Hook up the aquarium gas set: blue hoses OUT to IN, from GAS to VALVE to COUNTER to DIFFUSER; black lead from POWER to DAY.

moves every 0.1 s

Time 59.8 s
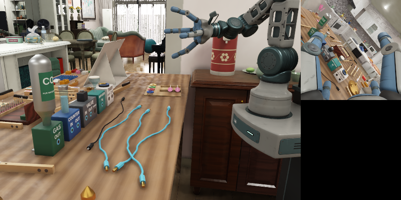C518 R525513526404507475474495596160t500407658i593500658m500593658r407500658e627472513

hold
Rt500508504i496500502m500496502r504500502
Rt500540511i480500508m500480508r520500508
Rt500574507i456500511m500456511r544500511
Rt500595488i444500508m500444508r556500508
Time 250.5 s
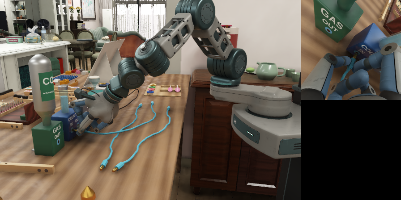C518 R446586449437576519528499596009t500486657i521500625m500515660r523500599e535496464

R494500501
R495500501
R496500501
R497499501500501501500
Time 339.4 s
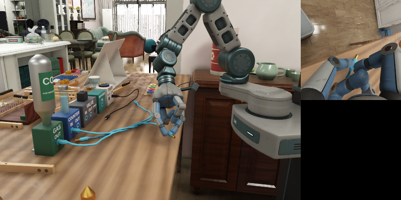C518 R517585445506574433409476466008t500495656i521500625m500521662r523500599e550482506

hold
R499499501500501500500
R499497502500503499500
R498493506499506499500
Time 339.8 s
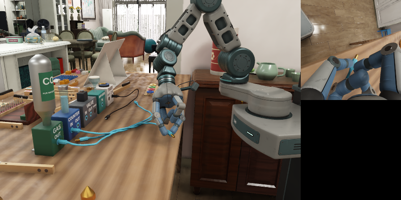C518 R517584445505574433408477468008t500495656i521500625m500521662r523500599e551482507

R496489510499509499500
R494485514499513499500
R493482516498516499500
R492480517498518498500
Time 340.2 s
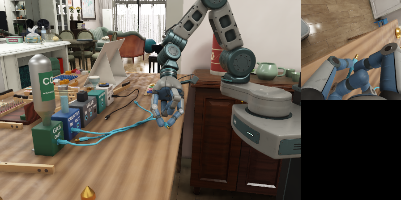C518 R515578450494572431404478485008t500495656i521500625m500521662r523500599e559479510

R491480518498519498500
R491482519498519498500
R491484520498519498500
R490487521498518499500e526495508
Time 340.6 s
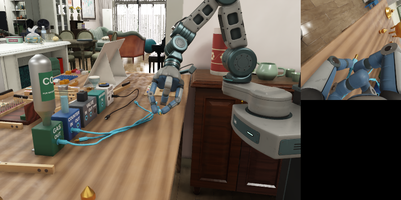C518 R510570459477571433403481513008t500495656i521500625m500521662r523500599e571475513

R490490522499518499500e524497508
R490491523499519498500e522497506
R489492522498519498500e521497504
R489492522498519499500e519498503
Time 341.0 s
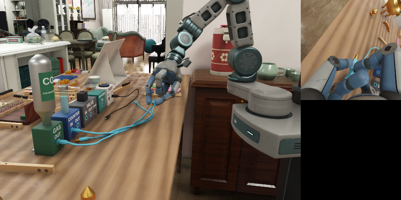C518 R505567468461570440409484539007t500495656i521500625m500522662r523500599e580474516

R489492522498519499500e519498502
R489494520499519498500e517498500
R487496518499519498500e513499500
R486498515498519499500e509500499
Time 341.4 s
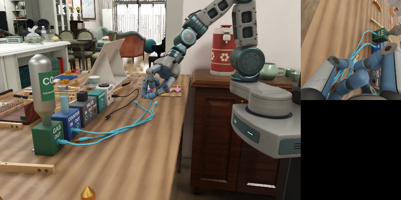C518 R500564477448570451423487563007t500495656i521500625m500522663r523500599e587473517

R486500512498519499500
R485503510499519498500
R483503509499519498500
R484504508499519498500
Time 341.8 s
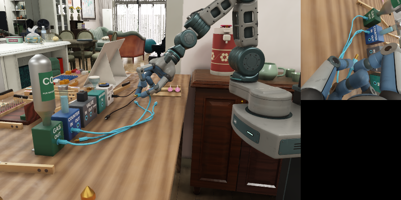C518 R493565482438570465443491582007t500495656i521500625m500522663r523500599e587473515

R483505508499519498500
R482505506499519499500
R480506503498519499500
R477509497498519499500e476505487
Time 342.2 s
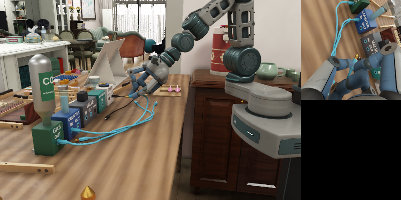C518 R485567485433571481467495594007t500495656i521500625m500522663r523500599e582473511

R473512492499519498500
R470515486499519498500
R466518481499519499500
R465520480499519499500
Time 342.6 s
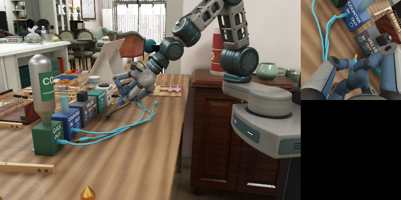C518 R473573480432573497494498600007t500496655i521500625m500521662r523500599e566477501

R467520482499518499500
R470520485499516499500t500491504
R475520489499515499500
R483518495499512499500
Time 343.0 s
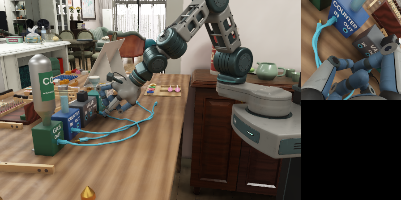C518 R460581474434574512518500598000t500493656i521500625m500511658r523500599e550484487

R489515498499509499500
R494510501500505500500
R496505500500502500500
R499502500
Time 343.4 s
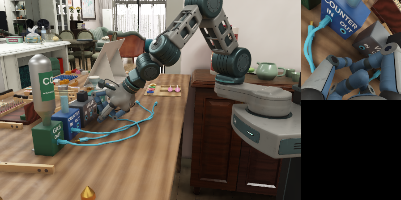C518 R457586474436575517527500596000t500491657i521500625m500509657r523500599e544487482

hold
hold
hold
Rt500490500m500506500
